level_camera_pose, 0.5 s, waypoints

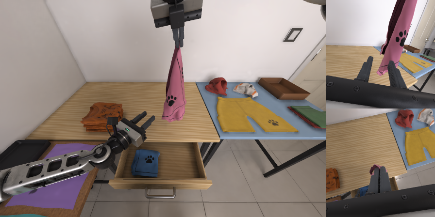R 51 74 396, 21 84 49, 98 -18 -10, 2. L -64 333 320, 58 1 82, 82 0 -58, 36. Base. Head 0 42. Camera 1329, 0 67 74, 100 0 0
R513518349521584549598482490002 L484583330558501582582500442036 B500500500 E500500

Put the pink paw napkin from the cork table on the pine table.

R513518349521584549598482489000 L492587346579500562562500421033
